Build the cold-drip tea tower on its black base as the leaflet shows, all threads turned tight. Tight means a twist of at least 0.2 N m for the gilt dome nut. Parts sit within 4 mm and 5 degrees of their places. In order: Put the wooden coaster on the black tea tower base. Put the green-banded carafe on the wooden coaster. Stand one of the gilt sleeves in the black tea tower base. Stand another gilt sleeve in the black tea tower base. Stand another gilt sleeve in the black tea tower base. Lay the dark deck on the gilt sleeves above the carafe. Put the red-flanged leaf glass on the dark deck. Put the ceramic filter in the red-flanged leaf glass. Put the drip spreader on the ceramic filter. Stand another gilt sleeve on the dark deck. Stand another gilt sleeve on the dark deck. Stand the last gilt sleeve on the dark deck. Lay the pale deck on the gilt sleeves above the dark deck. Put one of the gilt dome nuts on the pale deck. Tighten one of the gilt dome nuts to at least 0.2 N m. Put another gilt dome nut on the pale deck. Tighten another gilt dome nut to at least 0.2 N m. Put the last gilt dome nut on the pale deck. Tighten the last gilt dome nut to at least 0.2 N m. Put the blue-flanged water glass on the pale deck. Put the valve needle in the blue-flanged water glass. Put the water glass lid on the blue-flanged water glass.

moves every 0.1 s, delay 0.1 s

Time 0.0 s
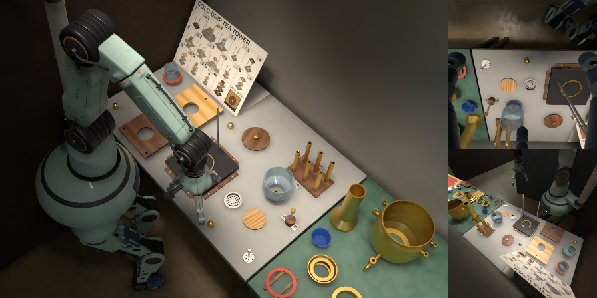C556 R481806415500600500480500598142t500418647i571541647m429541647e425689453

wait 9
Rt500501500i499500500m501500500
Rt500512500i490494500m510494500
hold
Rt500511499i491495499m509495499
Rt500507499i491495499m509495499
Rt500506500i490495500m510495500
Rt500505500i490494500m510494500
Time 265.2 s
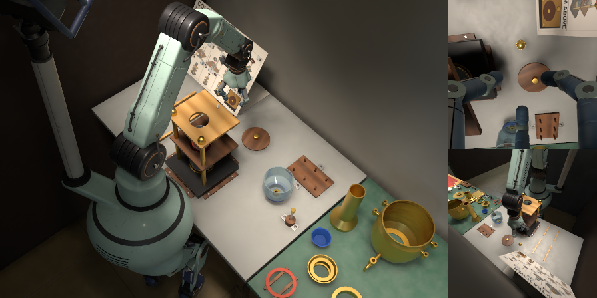C556 R512839532500600500596500527054t500464647i530517647m469518646e477711487

R497550507500450499500
R497550507501450500500
R497547506501452500500
R497539505501460499500
R497529504500471499500
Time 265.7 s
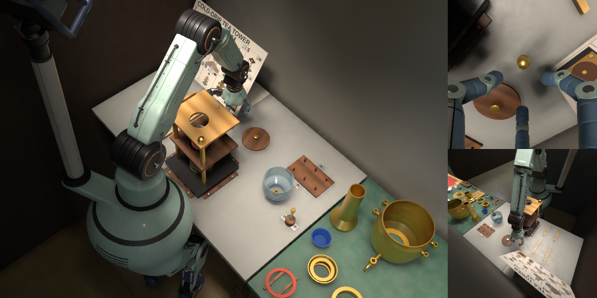C556 R511865536500600500540500592054t500464647i530517647m469518646e484728500

R499515502500484500500
R500504500
hold
hold
R497513499t500507500i494497500m505497500
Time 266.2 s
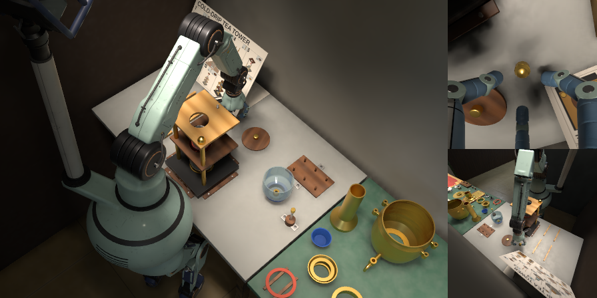C556 R510869536500600500527500596054t500464647i530517647m469518646e485731501

R495525498t500513500i489494500m510494500
R497528499t500513500i489494500m510494500
R499524500t500513499i489493499m510494500
R499514500t500506499i495497499
R499505499t500505500i495497500
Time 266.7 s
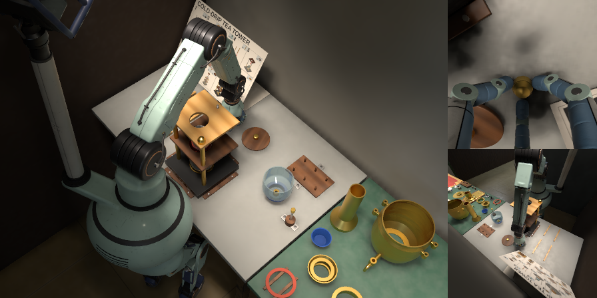C556 R509881536500600500527500596025t500481646i518510647m481511647e487740506

Rt500499500i499500500
Rt500506497i492495496m507496496
Rt500512494i485490491m515492492
Rt500516492i480487488m519489489
Rt500513494i484490491m515492492
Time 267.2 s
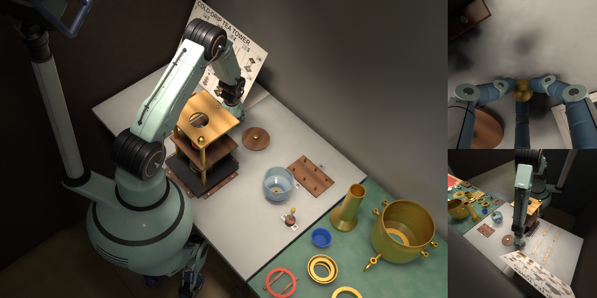C556 R509881535500600500527500596020t500482646i515509646m484509645e487740506

Rt500510495i488492493m511493494
R501497500
R501485501500498500500i488491493
R501471501500494500500
R502456501500482500500
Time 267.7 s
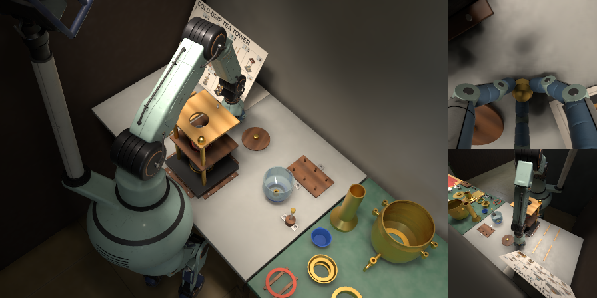C556 R509874536500600500523500597020t500482646i516509646m484509645e486735503

R504446502500469500500
R505441502500462500500t500512495i486490492m513493493
R505440502499459500500t500514494i484489491m515492492
R503440500499458500500t500515493i482488489m517490491
R500441496499457500500
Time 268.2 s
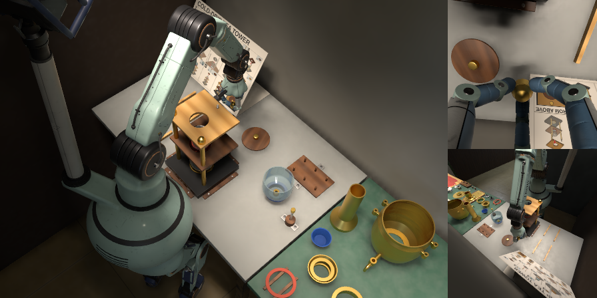C556 R511843536500600500455500589020t500482646i516509646m484509645e478714490

R496442490499456500500
R492444485500456500500
R487446479500456500500
R483448473499456500500
R480452470499458500500
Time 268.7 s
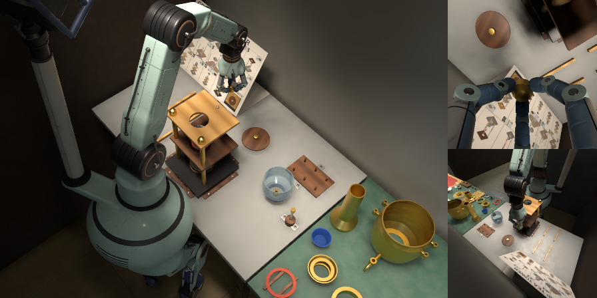C556 R506812527501600501404500526020t500482646i516509646m484509645e465697471

R478456467499458500500
R477468460499457500500
R478480456499457501500
R483494462499466501500
R489504472499477500500
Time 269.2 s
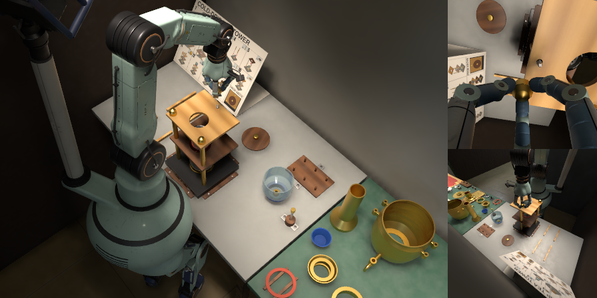C556 R494798506500600501412501453020t500482646i516509646m484509645e449688449

R495505484499488500500t500515492i483487489
R498502495499496500500t500513494i486488491m513492493
Rt500511495i488490493m511493494
R500500501m510493495
R501501501i488491493
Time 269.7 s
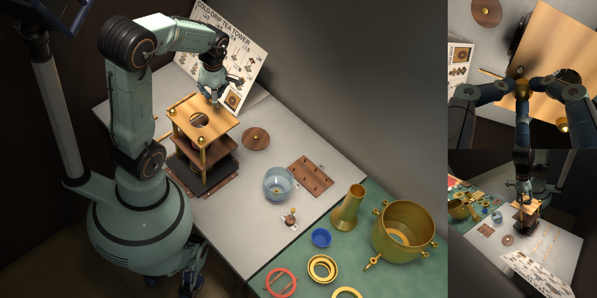C556 R493799502500600500418500443020t500482646i516508646m484509646e447687446

R506506499
R510510498
R508510499
R503509499
R500507499500500500500
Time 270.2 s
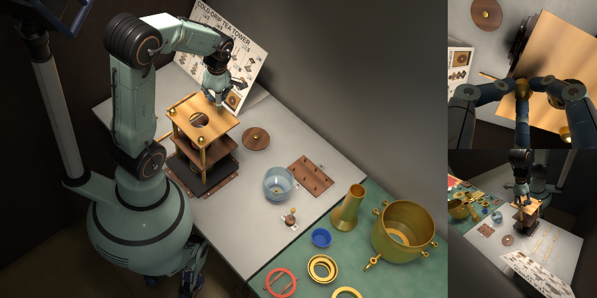C556 R496803502500600500418500443020t500482646i516509646m484509646e450688450

R500505500
R500505501
R500504500
R500504500
R500504500
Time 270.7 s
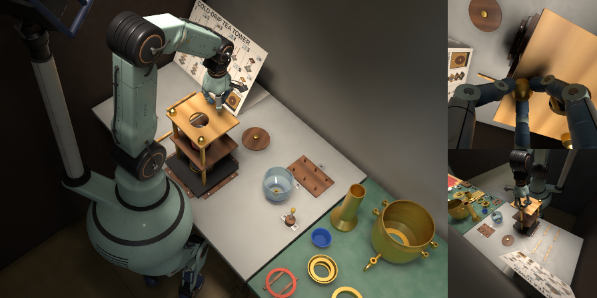C556 R496806501500600500418500443020t500482646i516509646m484509646e451688451

hold
Ri487490493m511492494
R500501500t500513493i485488491m513491492
Rt500515493i483487490m515490492
R500501500500504500500t500516492i483487489m515490491
R500501500500523500500
R500501500500544500500t501515493i483488490
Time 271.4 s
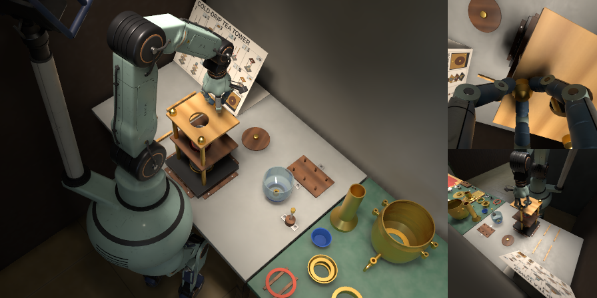C556 R496807501500600500414500449020t500482646i516508646m484509645e452689451

R500501500500553500500
R500501500500555501500
R500501500500556501500
R500501500500555500500m514490492
R500501500500555500500
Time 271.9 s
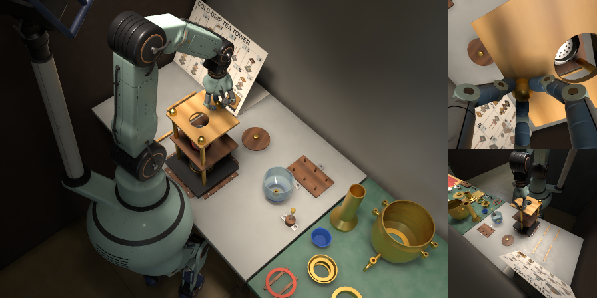C556 R496807502500600500410500545020t500482646i516508646m484509645e452689452

R500501500500556500500
R500501500500556501500
R500501500500556501500
R500501500500556500500
R500501500500556500500
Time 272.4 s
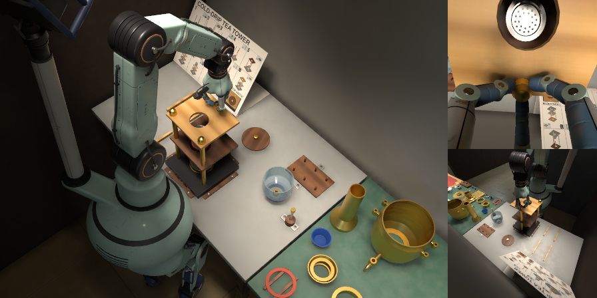C556 R496807501500600500494500600020t500482646i516508646m484509645e452689452

R500501500500555500500
R500501500500555500500
R500501500500555500500
R500501500500557500500
R500501500501556500500t501515493m513489492
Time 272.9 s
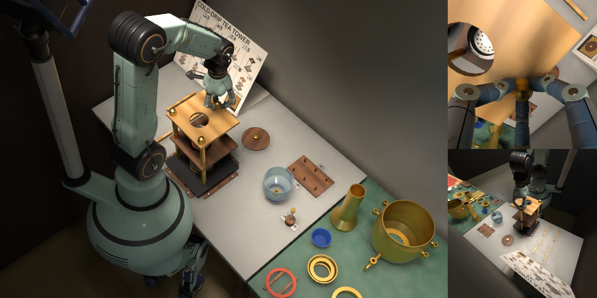C556 R496807501500600499583500555020t500482646i516508646m484509645e452689452

R499501500501555500500
R499501500500556500500
R500501500500556500500
R500501500500556500500
R500501500500556500500
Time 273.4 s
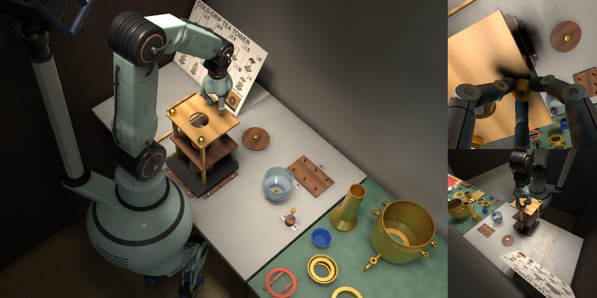C556 R496807501500600500590500456020t500482646i516508646m484508645e452689452

R500501500500556500500
R499501500500556500500
R500501501500555500500
R500501501500555500500
R500501500500556500500
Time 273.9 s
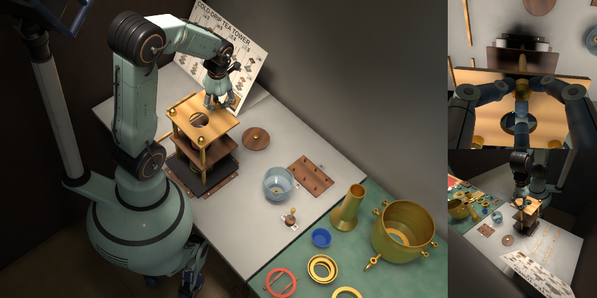C556 R496807501500600500506500400020t500482646i516508646m484508645e452689452

R500501500500551500500t501515493m514492493
R500501500500532500500
Rt501515492i484488490m514495493
hold
R500501500500500500500
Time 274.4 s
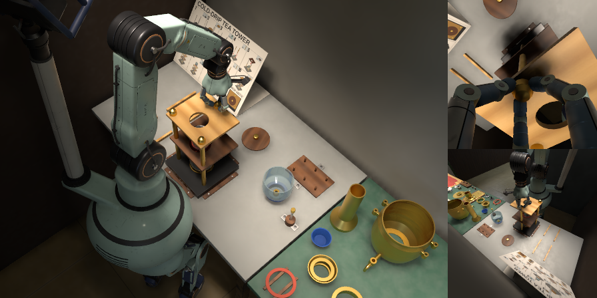C556 R496807501500600500449500414020t500483646i516508646m484506645e452689452

hold
Rt501511495i487490493m511496495
R500501499500497501500t500504499i495497498m504499499
R500501499500494501500t500499500i501500500m499500500
R500501500500490500500t500497500i503501500m497502500
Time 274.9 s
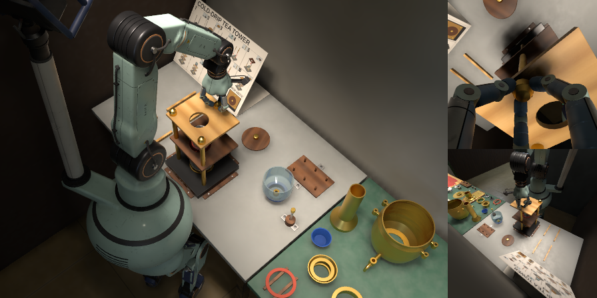C556 R496807501500600500451500413021t500482646i517509646m483507646e452689452

R500501500500483500500t500496500i504502500m496503500
R500500500500466500500
R500500500500450500500t500498500m498501500
R500499500500444500500t500498500m499502500
R500499500500442500500t500498500i501501500m499502500
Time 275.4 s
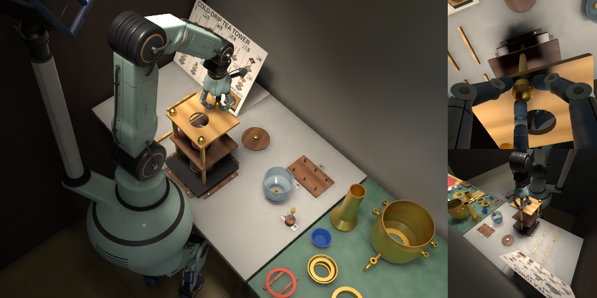C556 R496807501500600500509500400030t500478646i521511646m479509646e452689452

R500499500500441500500t500497501m499503501
R500500500500443500500
R501500500500443500500
R501499500500442500500i501501500
R500499500501442500500m500501500
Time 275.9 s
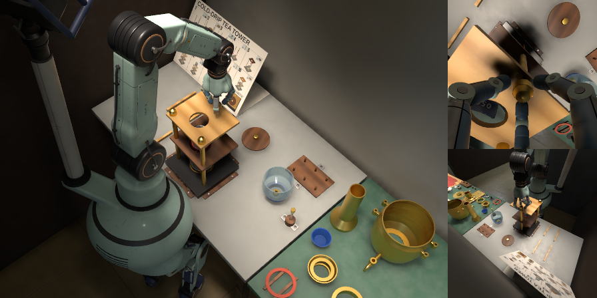C556 R496807501500600499593500463034t500475647i522512646m478512646e452689452

R500500500501442500500
R500500500500441500500
R500499500500442500500
R500499500500442500500
R500500500500442500500
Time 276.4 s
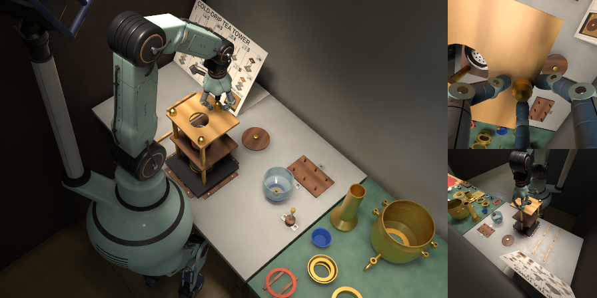C556 R496806501500600500575500566035t500475647i522513646m478513646e451689451

R500500500500442499500
R500500500500441499500
R500500500500442500500
R500500500499443500500
R500500500500442500500
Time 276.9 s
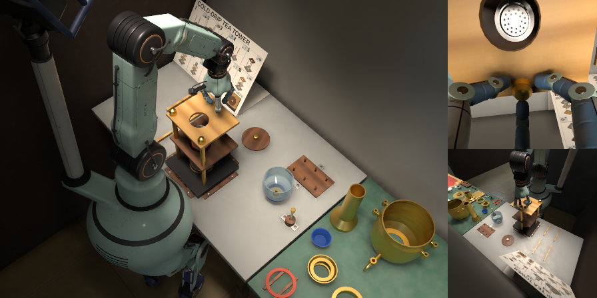C556 R496806501500600500475500597035t500475647i522513646m478513646e451689451

R500500500500441500500
R500500500500441500500
R500500500500441500500
R500500500500442499500
R500500500500443499500
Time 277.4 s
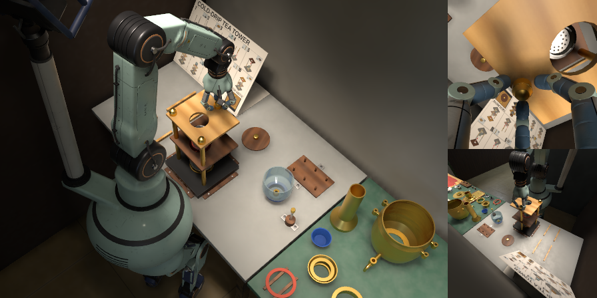C556 R496806501499600500402500521035t500475647i522513646m478513646e452689451

R500500500500442500500
R500500500500446500500
R500500500500466500500
R500500500500488500500
hold
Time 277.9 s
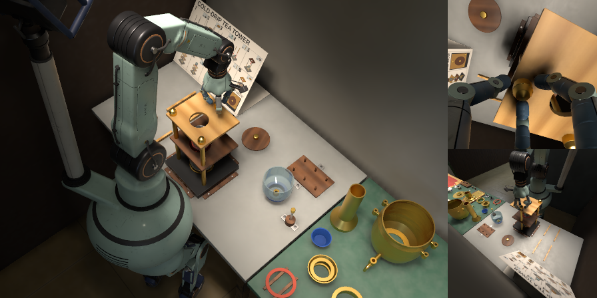C556 R496806501500600500420500440035t500475647i522513646m478513646e452689452

hold
R500500500500503500500t500506500i496498500m504497500
R500500500500506500500
R500500500500509500500t500506500
R500500500500514500500i496498500m504498500
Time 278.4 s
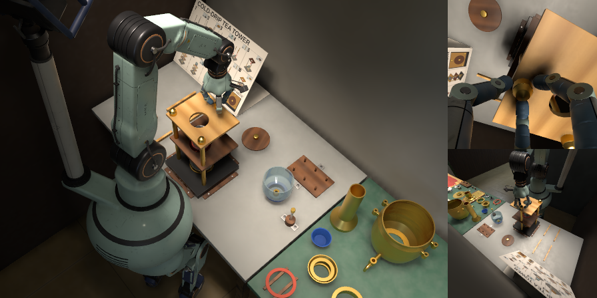C556 R496806501500600500417500445027t500480647i520511646m481511647e452689452

R500500500500527500500i499500500m501500500
R500500500500539500500t500506497i493496497m507496497
R500500500500547500500t500511495i489493494m512492493
R500500500500552500500t500513494i486492493m514491492
R500500499500555500500t500514493i484492491m515491491
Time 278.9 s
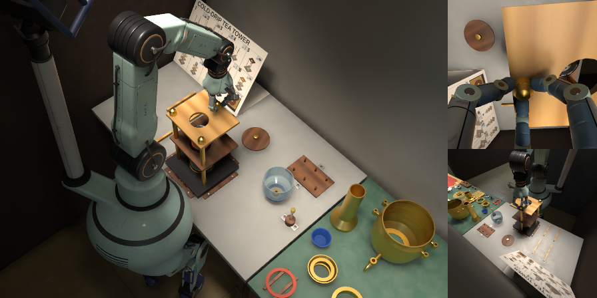C556 R496806502500600500400500508021t500482646i517509646m484509646e452689452

R499500499500554500500t500514493i483491491m515491491
R499500500500555500500
R499500500500556500500
R499499500500556501500
R499499500501554501500
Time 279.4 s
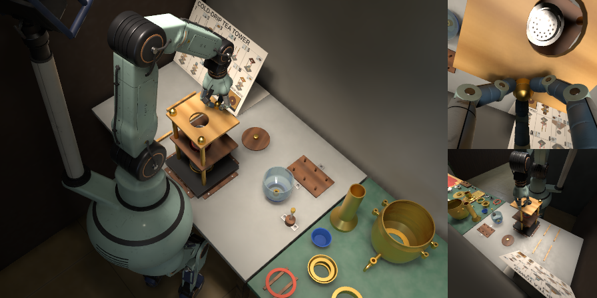C556 R496807501500600500457500590020t500483646i516509645m484508645e452689452

R500500500500555500500
R500500500500555500500
R500499501500555500500
R500499501500555500500
R500500501500554500500
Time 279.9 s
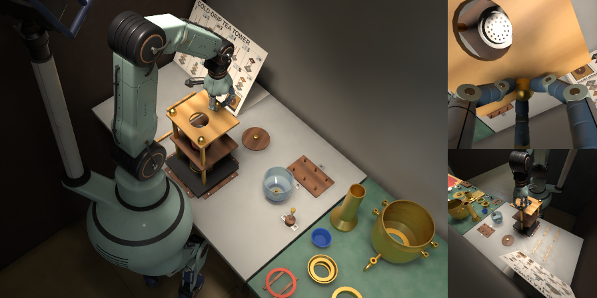C556 R496807501500600500555500583020t500483646i516509645m485508645e452689452

R500500501501555500500
R500499501501555500500
R500500501500555500500
R501500501500555500500
R501499501500554500500
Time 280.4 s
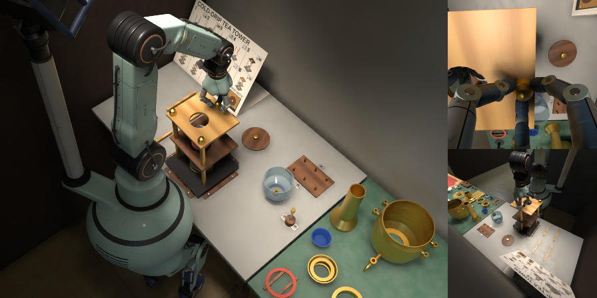C556 R496807501500600500600500494020t500483646i516509645m484508645e452689452

R501500501500555500500
R501500500500555500500
R501499500500555500500
R501500500500554500500
R501500500500555500500
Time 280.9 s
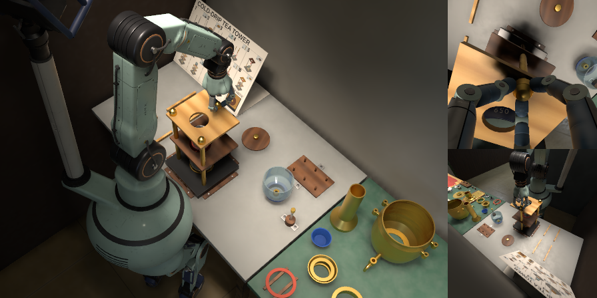C556 R496807501500600500546500411020t500483646i516509645m484508645e452689452

R501500500500555500500
R501500500500555500500
R500500499500550500500i485490491m516493492
R500500499500532500500
R500500499500512500500
